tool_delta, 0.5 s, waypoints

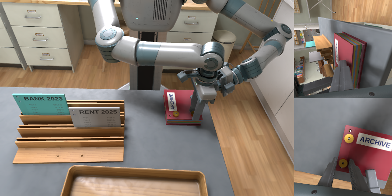R 212 623 549, 0 100 0, -10 0 100, 34. L 223 625 633, -86 40 -30, 37 91 16, 0. Base. Camera 1479, 3 71 71, 100 -5 0

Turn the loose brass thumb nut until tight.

R498500500500500358501 L500503502498500499501 B500500500
